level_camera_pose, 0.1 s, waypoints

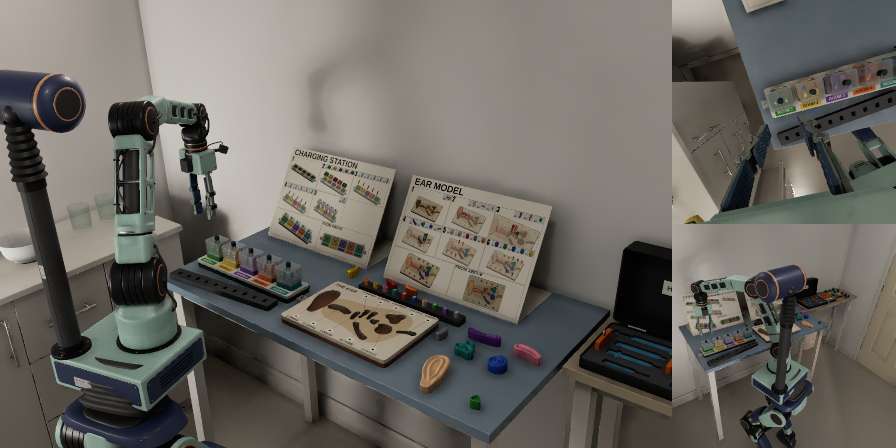R -424 748 1876, 0 100 0, 74 0 -67, 50. Base. Camera 935, -2 40 92, 100 5 0
R394687719500600500574500433050 B500500500

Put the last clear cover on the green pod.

done
